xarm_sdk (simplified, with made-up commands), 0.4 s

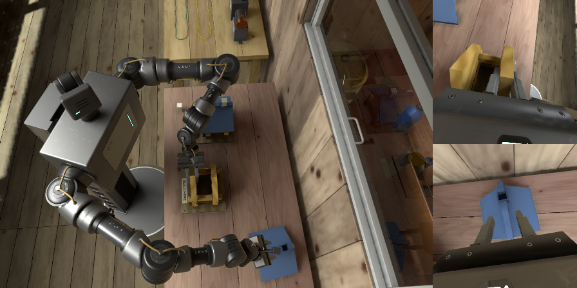R 782 -186 134, 50 30 -81, 50 -86 0, 47. L 401 -7 168, 23 -59 -77, -93 -36 0, 22. Base. Camera 617 -417 1428, -12 43 -90, 96 29 1
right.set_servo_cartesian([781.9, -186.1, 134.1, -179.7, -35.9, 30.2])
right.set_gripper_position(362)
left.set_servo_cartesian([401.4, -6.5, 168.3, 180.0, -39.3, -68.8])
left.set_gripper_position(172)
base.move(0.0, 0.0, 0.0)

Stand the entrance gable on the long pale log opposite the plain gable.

right.set_servo_cartesian([800.9, -174.9, 95.8, -179.7, -35.9, 30.2])
left.set_servo_cartesian([401.9, -5.9, 142.8, 180.0, -39.2, -68.8])
left.set_gripper_position(0)
